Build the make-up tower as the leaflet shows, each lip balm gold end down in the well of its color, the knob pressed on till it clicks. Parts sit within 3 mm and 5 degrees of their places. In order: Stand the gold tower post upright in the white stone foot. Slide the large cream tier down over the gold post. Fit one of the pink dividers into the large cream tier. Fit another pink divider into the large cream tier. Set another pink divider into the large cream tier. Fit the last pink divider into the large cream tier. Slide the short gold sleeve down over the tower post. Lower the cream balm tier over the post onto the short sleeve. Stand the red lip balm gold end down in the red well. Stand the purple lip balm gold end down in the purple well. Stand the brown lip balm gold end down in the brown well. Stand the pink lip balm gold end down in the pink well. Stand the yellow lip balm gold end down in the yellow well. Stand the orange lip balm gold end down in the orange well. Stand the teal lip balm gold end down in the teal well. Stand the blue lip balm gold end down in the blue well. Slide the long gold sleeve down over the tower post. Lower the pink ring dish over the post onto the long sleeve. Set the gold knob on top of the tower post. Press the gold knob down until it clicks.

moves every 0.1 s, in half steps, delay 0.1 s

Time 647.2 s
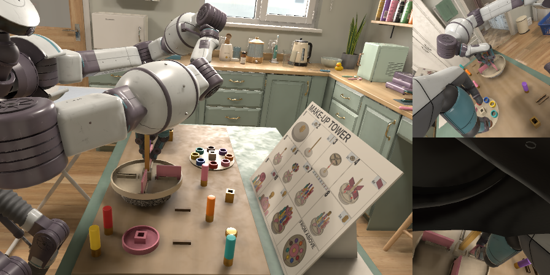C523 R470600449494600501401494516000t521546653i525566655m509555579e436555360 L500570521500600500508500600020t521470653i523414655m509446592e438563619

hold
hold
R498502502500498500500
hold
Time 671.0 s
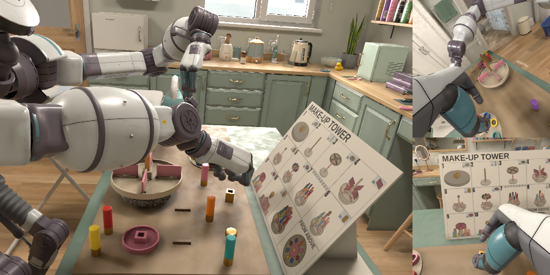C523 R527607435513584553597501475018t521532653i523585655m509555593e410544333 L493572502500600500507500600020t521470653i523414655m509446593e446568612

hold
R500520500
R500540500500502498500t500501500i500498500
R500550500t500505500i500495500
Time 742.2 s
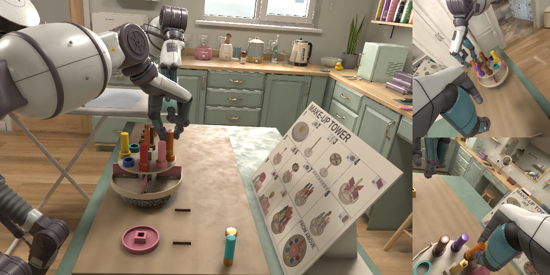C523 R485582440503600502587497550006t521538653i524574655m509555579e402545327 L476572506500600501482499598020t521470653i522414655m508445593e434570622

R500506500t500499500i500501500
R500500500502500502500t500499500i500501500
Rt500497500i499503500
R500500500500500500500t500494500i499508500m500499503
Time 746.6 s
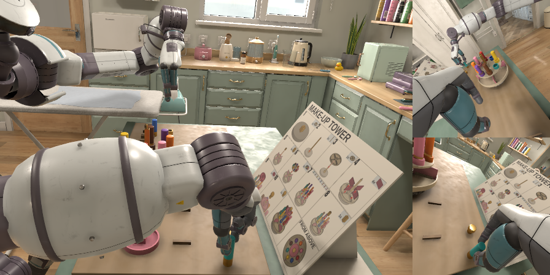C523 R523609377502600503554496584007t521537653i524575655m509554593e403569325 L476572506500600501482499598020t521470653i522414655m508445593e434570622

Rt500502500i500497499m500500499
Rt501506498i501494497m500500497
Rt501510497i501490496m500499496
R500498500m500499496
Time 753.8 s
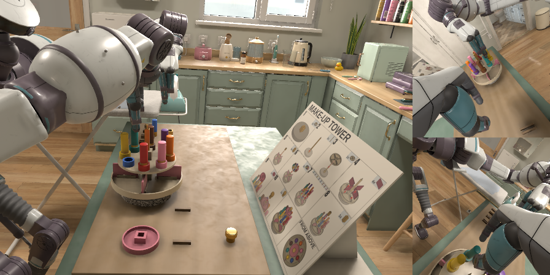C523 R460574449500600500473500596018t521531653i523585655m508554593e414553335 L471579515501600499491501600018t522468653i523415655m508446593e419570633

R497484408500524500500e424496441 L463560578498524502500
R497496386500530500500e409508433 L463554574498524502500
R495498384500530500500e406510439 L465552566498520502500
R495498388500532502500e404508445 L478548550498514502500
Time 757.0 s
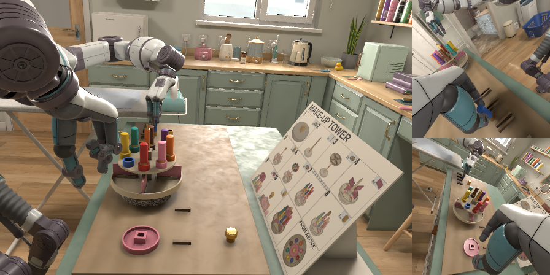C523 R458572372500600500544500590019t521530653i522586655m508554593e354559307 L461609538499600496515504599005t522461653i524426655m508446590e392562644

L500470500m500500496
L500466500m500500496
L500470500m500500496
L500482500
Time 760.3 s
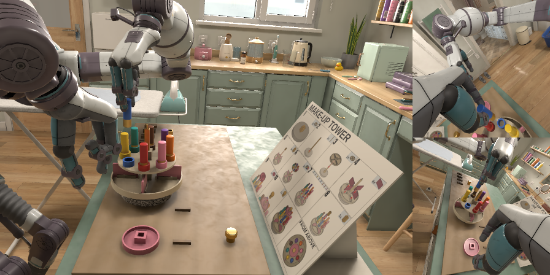C523 R458572372500600500544500590019t521530653i522586655m508554593e353558307 L461562429500600498515502599005t522460653i525426655m509444578e477560555

L502568498
L500558502e496530520
L498546500e498526514
L500532500e498520508
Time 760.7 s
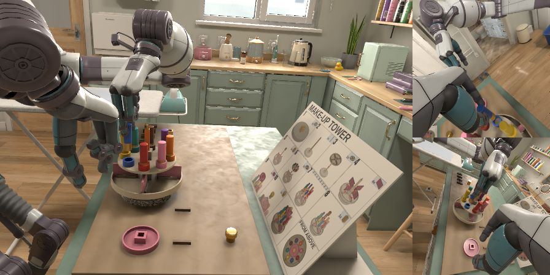C523 R458572372500600500544500590019t521530653i522586655m508554593e353559307 L461574428500600497515503599005t522460653i525426655m509444578e477567557

L502522500500502500500e498512508
L502510502e498502506
Le500504502
hold
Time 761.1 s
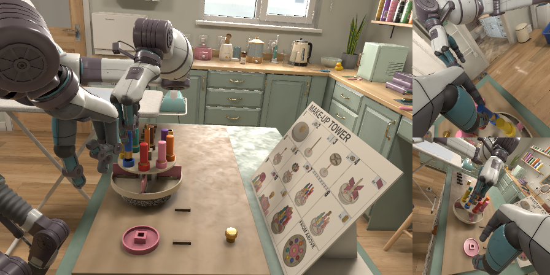C523 R458572372500600500544500590019t521530653i522586655m508554593e353558307 L462578428500600497515503599005t522460653i525426655m509444578e476568558

hold
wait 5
Lt503490497i501509497
L500502502
L500508502
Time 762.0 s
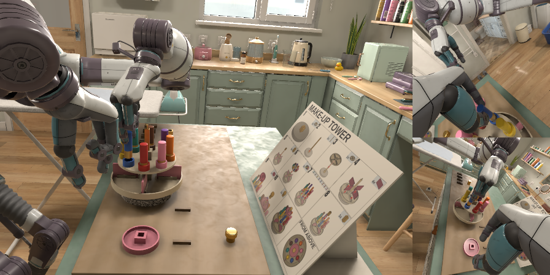C523 R458572372500600500544500590019t521530653i522586655m508554593e353559307 L462577429500600497515503599005t523460653i525426655m509444578e476569558

L500516500t501493498i501507498
L498524498502500498500t500498500i500503500
L498526496t499500500i500499500
L498516496502500500500t499501500
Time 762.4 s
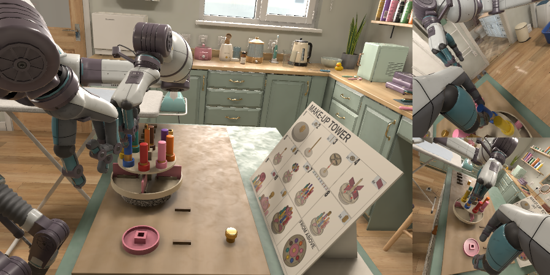C523 R458572372500600500544500590019t521530653i522586655m508554593e353559307 L462582429501600498515502599006t524461653i524425655m509444578e476571558

hold
Lt500501500i500499500
Lt500503500i500497500
Lt500508500i499492500m500502503
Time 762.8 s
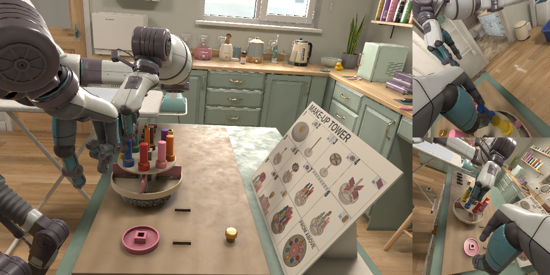C523 R458572372500600500544500590019t521530653i522586655m508554593e353559307 L461583428501600499515501599008t523462653i524424655m509444578e476571558

Lt499507500m500502507
Lt499504500i499495500m500500507
Li499498500m500500508
Lt499500500m500500508
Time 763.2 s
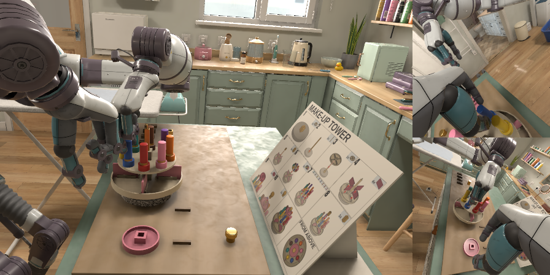C523 R458572372500600500544500590019t521530653i522586655m508554593e353559307 L461583428501600499515501599018t522469653i523416655m509446584e476571558

hold
L500498500m500500503
L500478500m500500502
L500454502
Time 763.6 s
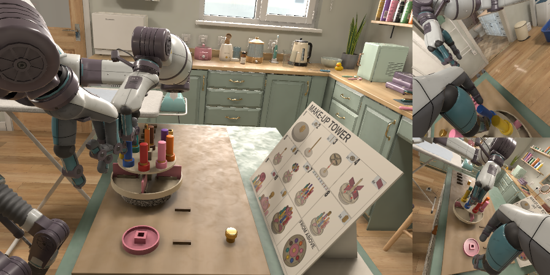C523 R458572372500600500544500590019t521530653i522586655m508554593e353559307 L461582428501600499515501599018t521469653i523415655m509446592e476570558

L498440510
L496442526500498500500
L489464566500494504500e484484556
L485486604500492506500e467498602
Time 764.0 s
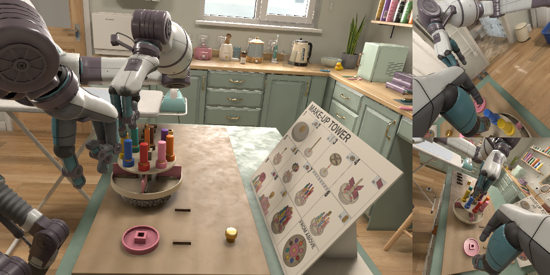C523 R458572372500600500544500590019t521530653i522586655m508554593e353559307 L461570432501600498514501599018t521469653i523415655m509446593e475565562

L481500624500492508500e455510618
L481502626500492508500e447516620
L485508622502492510500e439518620
L491512620502492510500e429518617
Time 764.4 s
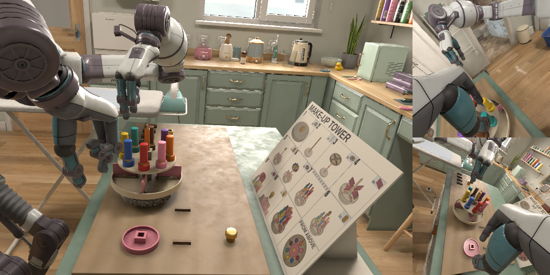C523 R458572373500600500544500590019t521530653i522586655m508554593e353559307 L456570459496600498508503600018t521469653i523415655m509446593e464568589

L501518620502492510500e419518617
L511528622502492510500e409518613
L521538618502492508500e403520607
L531546610502492508500e405514591
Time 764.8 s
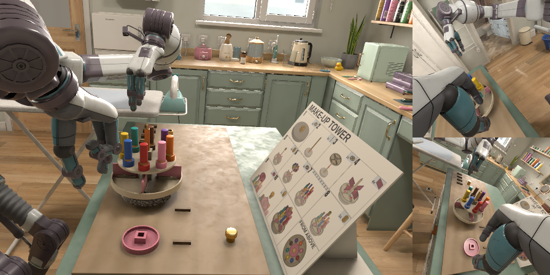C523 R458572372501600500544500590019t521530653i522586655m508554593e353558307 L457575485490599497501503600018t521469653i523415655m509446593e444572614

L539554604502492508500e407510579
L547558598502492508500e413506567
L551562596502492506500e420504557
L549562594502494506500e428500547
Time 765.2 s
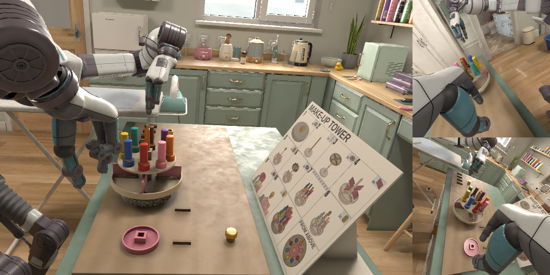C523 R458572372501600500544500590019t521530653i522586655m508554593e353559306 L465586507485599496495503600018t521469653i523415655m509446593e424573629

L549560592502494506500e438494538
L547556584502494506500
L534552562502494504500
L520546536
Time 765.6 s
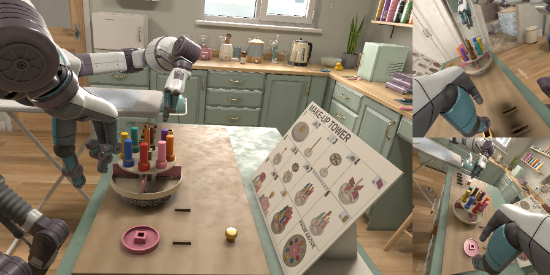C523 R458572372500600500544500590019t521530653i522586655m508554593e353559307 L475599527480598496490502599018t521469653i523415655m509446593e413572636

L510526516
hold
hold
L498500498500500500500
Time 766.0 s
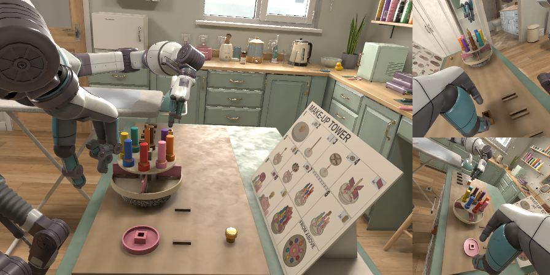C523 R458572372500600500544500590019t521530653i522586655m508554593e353559307 L477604530480598496489502599018t521469653i523415655m509446593e412572636

hold
L500500500
L500502500
L500520500
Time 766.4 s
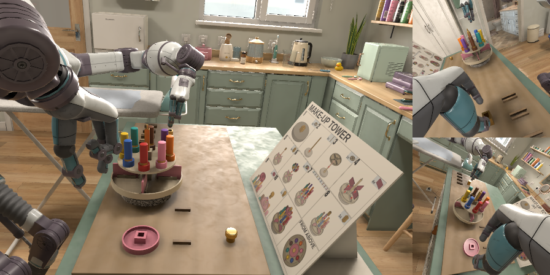C523 R458572372500600500544500590019t521530653i522586655m508554593e353559307 L477604530480598496489502599018t521469653i523415655m509446593e412572636

L500538500t500498500i500502500
L500546500t500495500i500505500
L500542500
L498524500t500496500i501505500
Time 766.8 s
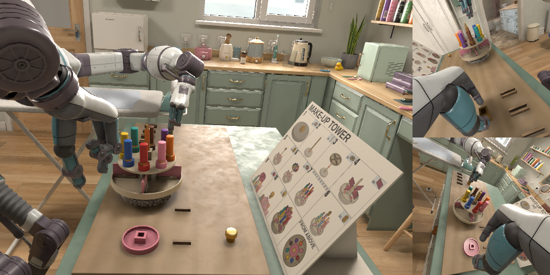C523 R458572372500600500544500590019t521530653i522586655m508554593e353559307 L477612530480598496489502599014t522466653i523418655m509446593e411573636

L500508500t500496500i501505500
L500500500t500496500i501505500
Lt500496500i501505500
Lt500498499i500502499
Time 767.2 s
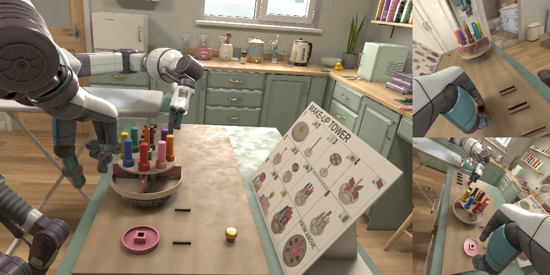C523 R458572372500600500544500590019t521530653i522586655m508554593e353559307 L477614530480598496489502599008t522462654i524423655m509446593e411574637

Lt500495498i500506498m500500497
Lt501491497i501509497m500501496
Lt501490497
Li502510497m500500496
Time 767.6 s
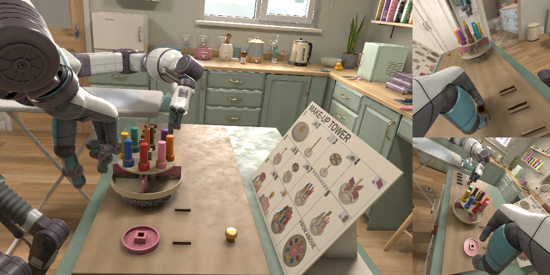C523 R458572372500600500544500590019t521530653i522586655m508554593e353559307 L477614530480598496489502599006t522461653i524424655m509447590e411574637

L500498500m500500496
L500484500m500500496
L500470500m500500496
L500466500
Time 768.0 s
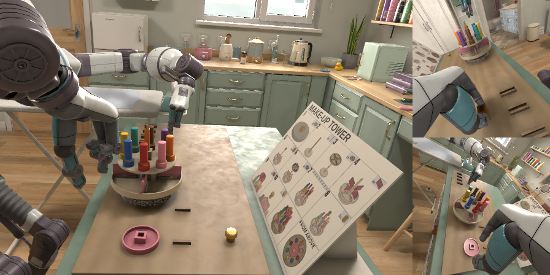C523 R458572372500600500544500590019t521530653i522586655m508554593e353559307 L477611530480598496489502599006t522462653i524424655m509446585e411573637

L500468500m500500496
L500480500
Lm500499497
hold
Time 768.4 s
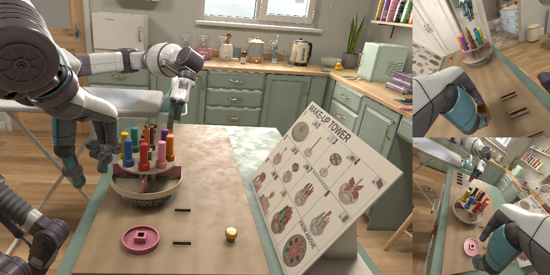C523 R458572372500600500544500590019t521530653i522586655m508554593e353559307 L477606530480598496489502599006t522461652i524424655m509445580e411573636

hold
Lm500499498
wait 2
L500476494
L500450484
L498440454500498500500e538500480
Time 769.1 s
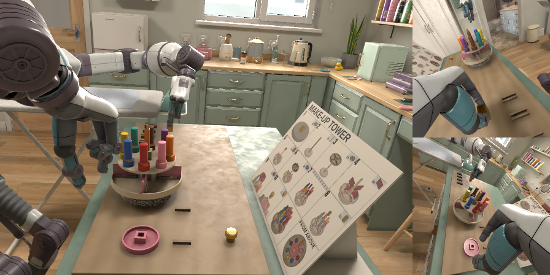C523 R458572372500600500544500590019t521530653i522586655m508554593e353559307 L477601528480598496489502599007t522462652i524424655m509444578e413573635

L495442424e562506464
L495448404e580512453
L495452398500498500500
L495450396
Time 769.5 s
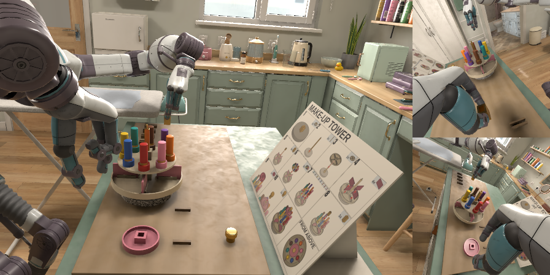C523 R458572372500600500544500590019t521530653i522586655m508554593e353559307 L476589509480598496488502599007t522462652i524424655m509444578e429575626

L491450396
L491452398498498500500e579494431
L493452398e577486425
L493452396e575484421
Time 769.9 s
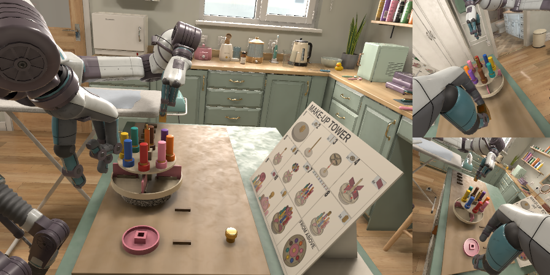C523 R458572372500600500544500590019t521530653i522586655m508554593e353558307 L474578487480598495487502599007t522462652i524424655m509444578e448574610

L493454396498498498500e571482417
L495452398e565474414
L493454398
L493452398498498500500
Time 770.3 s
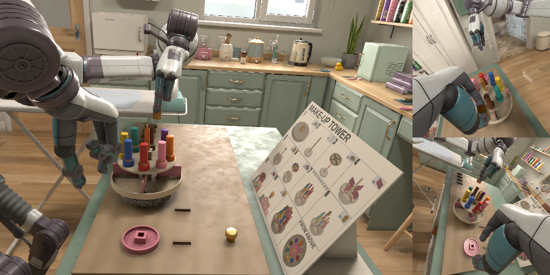C523 R458572372500600500544500590019t521530653i522586655m508554593e353558307 L473568464480598495486502599007t522462652i524424655m509444578e463569590

L493452398
L495456404498498498500e541464414
L495464416498498498500e531466426
L496486446e516484458
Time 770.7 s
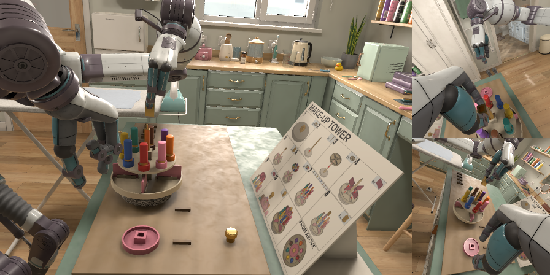C523 R458572372500600500544500590019t521530653i522586655m508554593e353559307 L472559443480598494485503599007t522462652i524424655m509444578e472561570

L498512474
L500522494
L500518500
L500510500
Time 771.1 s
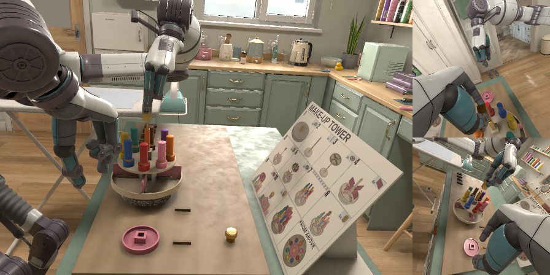C523 R458572372500600500544500590019t521530653i522586655m508554593e353559307 L472561439481598494484503599007t522462652i524424655m509444578e473562568

Lt502491498
hold
hold
hold
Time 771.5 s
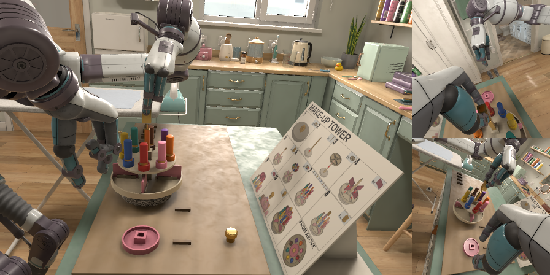C523 R458572372500600500544500590019t521530653i522586655m508554593e353559307 L472562439481598494484503599007t522462653i524424655m509444578e473563568

hold
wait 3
L500504502
L500510502
L500516502
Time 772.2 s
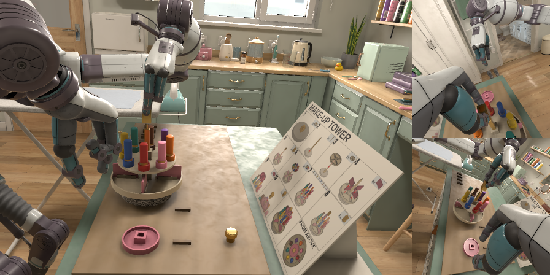C523 R458572372500600500544500590019t521530653i522586655m508554593e353559307 L472563439481598494484503599007t522462653i524424655m509444578e473564569

L500520502
L500524500
L500522500
L500512500
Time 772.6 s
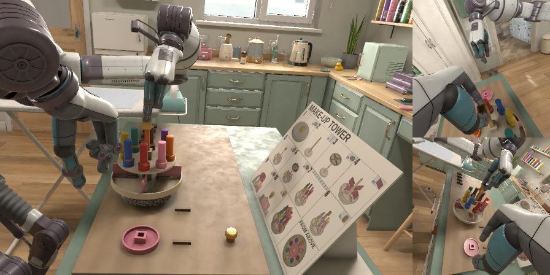C523 R458572372500600500544500590019t521530653i522586655m508554593e353559307 L472568439481598494484503599007t522462653i524424655m509444578e473566570

hold
hold
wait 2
L500520500
L500538500500502500500
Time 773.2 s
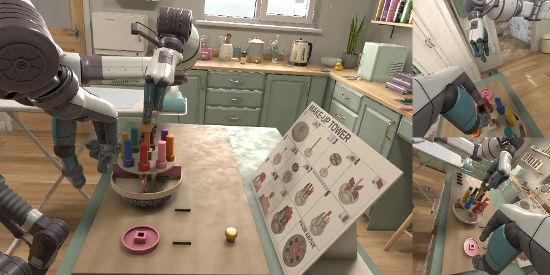C523 R458572372500600500544500590019t521530653i522586655m508554593e353559307 L472569439481598494484503599007t522462653i524424655m509444578e473568570

L500550500
L500550498500502500500t501493498i501507498e496522508
L498542498t500498500i500502500e496516508
L498528500t500501500i500499500
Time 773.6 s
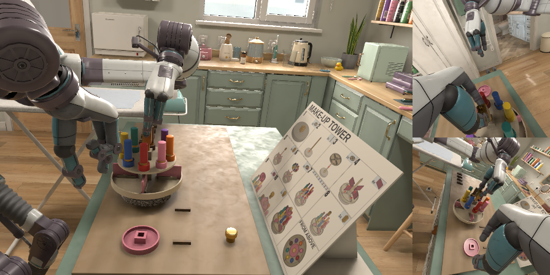C523 R458572372500600500544500590019t521530653i522586655m508554593e353559307 L472578439480598494486503599007t522462653i524424655m509444578e472572571

L500516502
Lt500501500i500499500
Lt500501500i500499500
Lt500503500i499497500
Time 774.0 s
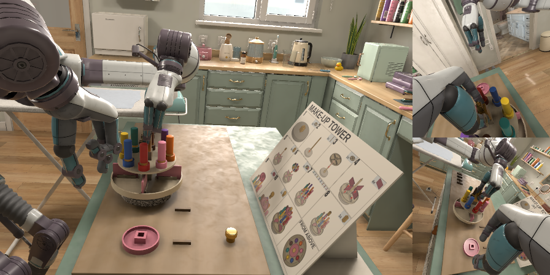C523 R458572372500600500544500590019t521530653i522586655m508554593e353559307 L472582439481598494486503599010t522464653i524422655m509444578e471574572

Lt500506500i499494500m500501504
Lt500505500i499494500m500501507
Lt499502500m500500507
Lm500500508
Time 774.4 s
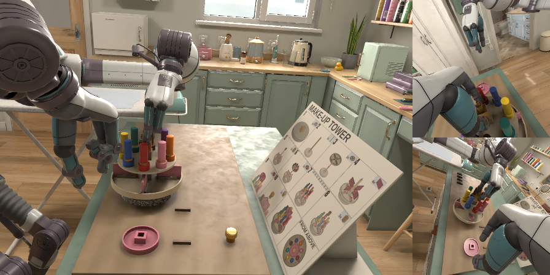C523 R458572372500600500544500590019t521530653i522586655m508554593e353559307 L472582439481598494486503599017t522469653i523416655m509446583e471574572

Lm500499505
Lm500499504
R502502500500502500500 L500496500m500500503
R508512506500512500500t500501500i500499500 L500476498t500501500m500500502
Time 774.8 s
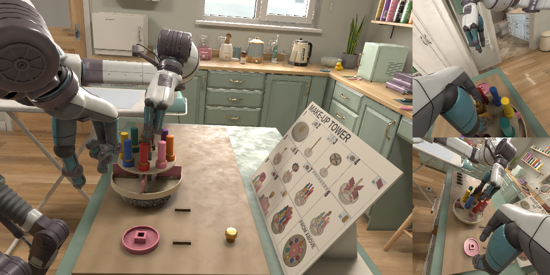C523 R458572372500600500545500589019t521530653i522586655m508554593e353559307 L472582439481598494486503599018t521468653i523415655m509445590e471574572

R512526512502524500500 L500454498m500500502
R518538518502538500500 L500438500m500500502
R524548522500548498500 L498430508t500501500i499499500
R526552526500552496500 L502446542502500496500e490466528
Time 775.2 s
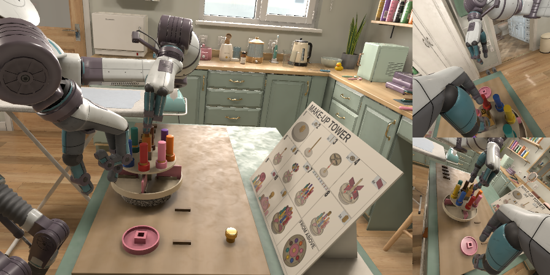C523 R462580376500600500567500574018t521531653i523585655m508554593e351560306 L472570440481598494486503599019t521469653i523415655m509445593e473568570

R528554528500552496500 L505466580502498492500e474478564
R528552530500552496500 L507486608502498492500e459494588
R528552530500554496500 L507502618504498492500e449504600
R528554528500554498500 L507510620504498490500e441506600
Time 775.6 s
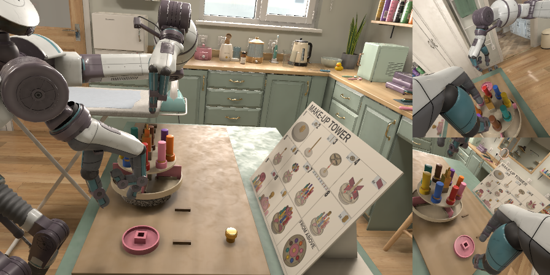C523 R468592382502600500590498543018t521531653i523585655m508554593e352562306 L473565461487599495484503599019t521470653i522415655m509445593e464566588

R528556526500554498500 L507510618504498490500e433506601
R528552526500552496500 L507510618504498490500e429504593
R526550526500548496500 L507510620504498492500e423506591
R518548520500536496500 L507510616504498492500e421504583
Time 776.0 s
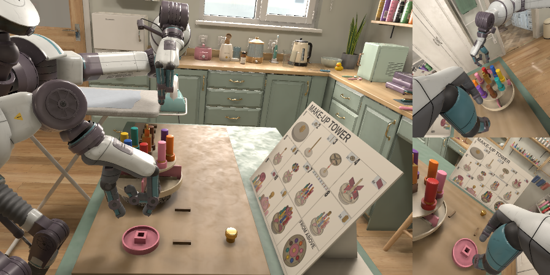C523 R474603387503600501600497506018t521531653i523585655m508554593e361563308 L475568487495600497483502598019t521470653i522415655m509445593e448567610

R512542510500522498500 L507510606506498492500e421498577
R504524504498510500500 L503516578504498494500
L502524548504500496500
L502518522
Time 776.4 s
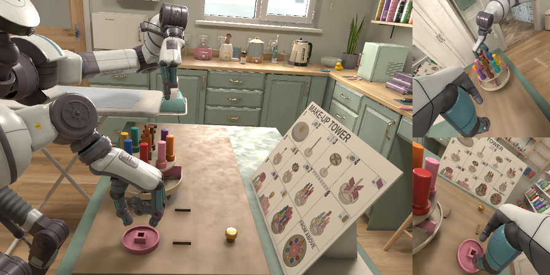C523 R475609389504600500600496495018t521531653i523585655m508554593e364565308 L475571504500600499481501598019t521470653i522415655m509445593e436567621

hold
hold
hold
R500520500
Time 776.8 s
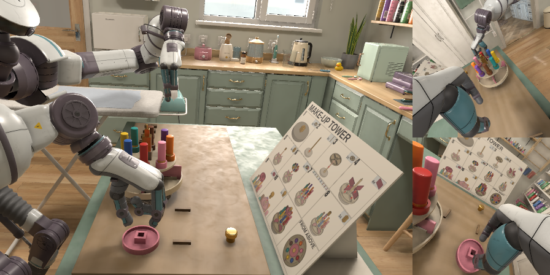C523 R476609389504600500600496495018t521531653i523585655m508554593e364565308 L476572506500600501482500598019t521470653i522415655m509445593e433568623

R500542500t500501500i500498500e492508496
R500548500t500504500i500495500
R500542500502502498500
R500526500t500504500i500495500
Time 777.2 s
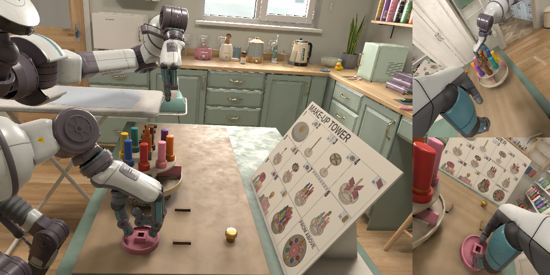C523 R476618389504600500600496495013t521534653i523581655m508554593e364568308 L476572506500600501482499598019t521470653i522415655m509445593e433567623

Rt500504500i501495500
R500506498i500495500
Rt500504500i500499500
Rt500504500
R500506500t500505500
